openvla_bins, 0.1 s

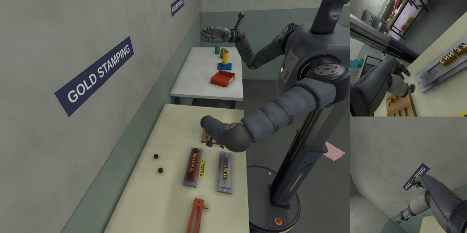R 192 -383 840, -29 50 -82, -94 -29 15, 96, tips 15 -12 123, 21 106 124, 4 106 125, -13 107 122, -28 104 102. L 287 171 1005, 15 61 78, -96 -8 25, 15, tips 15 -26 124, 15 -68 126, 6 -43 73, -10 -40 66, -22 -39 59. Base. Camera 1726, -9 -76 -65

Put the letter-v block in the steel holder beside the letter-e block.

128 128 128 128 128 128 255 128 128 128 128 128 128 128 128 128 128 128 128 128 128 128 133 116 142 132 128 127 40 128 128 128 128 128 128 128 128 128 128 128 128 128 128 128 128 128 128
